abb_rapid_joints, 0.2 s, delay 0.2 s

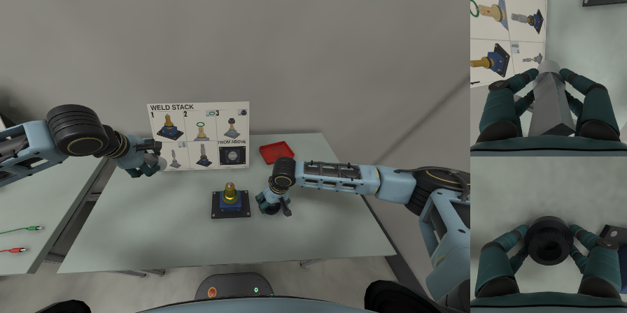R joints 68 49 -96 114 67 -76 -32, 387 -158 17, 0 0 -100, -20 98 0, 59, tips 19 -37 131, 19 38 131, -19 38 131, -19 -38 131. L joints 100 76 -93 133 76 -76 62, 451 241 233, 44 -6 -90, -90 -5 -43, 29, tips 19 23 131, 19 -22 131, -19 -22 131, -19 23 131. Torso joints 690. Base. Camera 132 -3 607, 66 -3 -75, -5 -100 0
T_ROB_R: MoveAbsJ [68.4,48.7,-96.0,114.5,67.1,-76.1,-32.3], vmax, fine, tool0;
T_ROB_R: g_MoveTo 58.8;
T_ROB_R: Set_thumb [19.2,-36.8,131.0];
T_ROB_R: Set_index [18.6,38.3,131.3];
T_ROB_R: Set_middle [-18.6,38.3,131.3];
T_ROB_R: Set_ring [-18.6,-37.7,131.1];
T_ROB_L: MoveAbsJ [99.7,75.5,-92.9,132.8,76.0,-76.2,61.6], vmax, fine, tool0;
T_ROB_L: g_MoveTo 29.1;
T_ROB_L: Set_thumb [18.9,23.1,130.5];
T_ROB_L: Set_index [18.6,-22.2,130.6];
T_ROB_L: Set_middle [-18.6,-21.9,130.5];
T_ROB_L: Set_ring [-18.6,23.1,130.8];
Set_torso [689.9];
Set_base [0.0,0.0,0.0];

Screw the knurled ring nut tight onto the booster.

T_ROB_R: MoveAbsJ [75.1,51.5,-89.9,121.2,75.9,-84.7,-32.4], vmax, fine, tool0;
T_ROB_R: g_MoveTo 41.7;
T_ROB_R: Set_thumb [18.2,-6.8,122.0];
T_ROB_R: Set_index [18.6,-6.7,115.3];
T_ROB_R: Set_middle [-18.6,-7.7,114.3];
T_ROB_R: Set_ring [-18.6,6.3,115.1];
T_ROB_L: MoveAbsJ [99.8,75.6,-92.8,133.0,76.1,-76.3,61.6], vmax, fine, tool0;
T_ROB_L: g_MoveTo 14.2;
T_ROB_L: Set_thumb [17.4,-3.2,120.2];
T_ROB_L: Set_index [19.6,17.9,106.6];
T_ROB_L: Set_middle [-17.6,16.1,109.5];
T_ROB_L: Set_ring [-17.6,-17.9,105.8];
